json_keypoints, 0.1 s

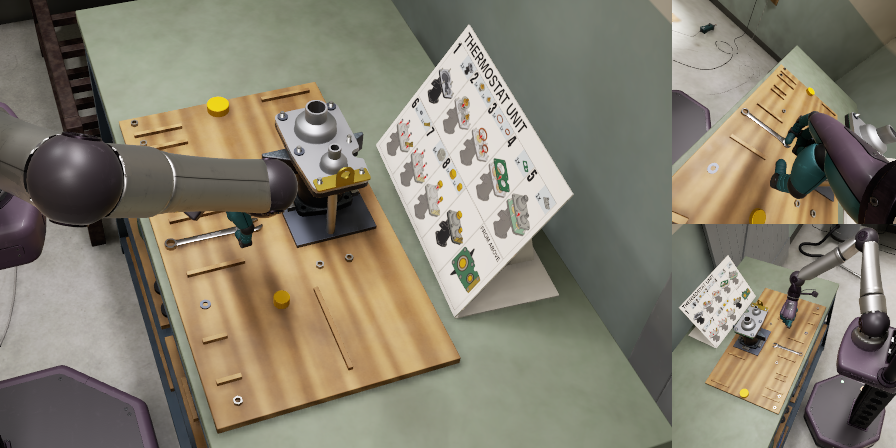R 433 -57 927, 0 0 -100, -3 100 0, 14, tips 18 26 106, 17 68 108, 6 44 74, -10 40 66, -22 39 59. Base. Camera 175 -1045 2104, 26 61 -75, 94 -35 5
{"arm": {"points": [433.2, -56.6, 1046.9, 433.7, -74.1, 927.0, 432.5, -39.8, 926.9], "thumb": [17.6, 26.5, 106.5], "index": [17.4, 67.7, 107.8], "middle": [6.4, 43.9, 73.9], "ring": [-9.5, 39.7, 66.0], "little": [-21.7, 39.4, 59.2]}, "base": [0.0, 0.0, 0.000]}

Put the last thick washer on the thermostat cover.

{"arm": {"points": [390.0, -89.7, 991.1, 387.9, -107.0, 871.2, 391.9, -73.0, 871.1], "thumb": [17.5, 26.3, 106.5], "index": [17.4, 67.8, 107.8], "middle": [6.4, 43.9, 74.1], "ring": [-9.5, 39.7, 66.1], "little": [-21.6, 39.3, 59.1]}, "base": [0.0, 0.1, 0.000]}
